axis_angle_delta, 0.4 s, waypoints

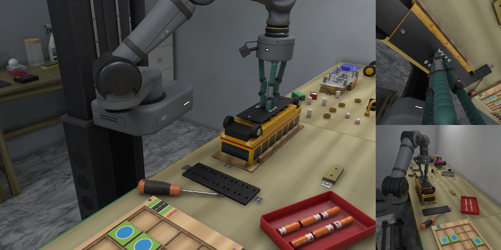R 398 182 128, 0 -1 -100, 98 -18 0, 19. Base. Camera 609 -688 461, -44 79 -42, 87 49 0

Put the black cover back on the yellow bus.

position: 0.0 0.0 -1.2; rotation: 0.26 -0.12 -0.96 0.6; gripper: 0.0
base: 0.0 0.0 0.0
